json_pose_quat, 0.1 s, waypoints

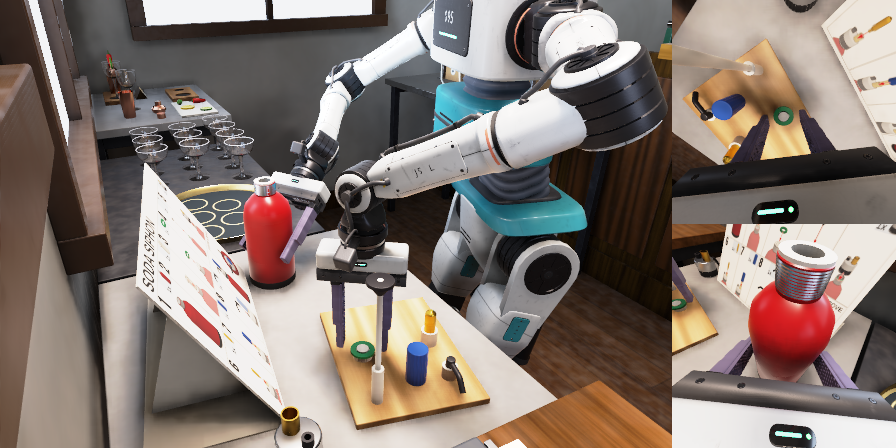R 526 106 816, 51 63 -59, 77 -63 0, 93. L 377 367 786, 0 0 -100, 96 -29 0, 56. Base. Camera 487 972 1295, -11 -89 -45, -99 13 -2
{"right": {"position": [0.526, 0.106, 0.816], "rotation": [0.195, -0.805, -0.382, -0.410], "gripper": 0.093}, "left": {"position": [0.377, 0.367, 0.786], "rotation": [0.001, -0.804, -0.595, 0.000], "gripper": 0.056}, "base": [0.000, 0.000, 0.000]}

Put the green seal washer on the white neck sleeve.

{"right": {"position": [0.526, 0.105, 0.816], "rotation": [0.194, -0.808, -0.381, -0.407], "gripper": 0.083}, "left": {"position": [0.377, 0.368, 0.779], "rotation": [0.001, -0.803, -0.595, -0.001]}}
